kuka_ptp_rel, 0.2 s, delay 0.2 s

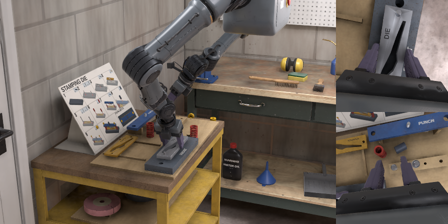R joints 29 43 -88 115 14 -70 -106, 386 -124 999, 58 1 -82, 3 -100 0, 38. L joints 45 40 -105 100 -24 -18 -141, 286 67 906, 1 -49 -87, -100 -3 0, 56. Torso joints 671. Base. Camera -415 1792 1710, 36 -87 -34, -92 -38 -1

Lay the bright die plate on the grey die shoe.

L: PTP_REL {A1 -0.34, A2 -0.38, A3 -0.10, A4 -0.75, A5 0.39, A6 0.21, A7 -0.32}
L: GRIP(45.9)
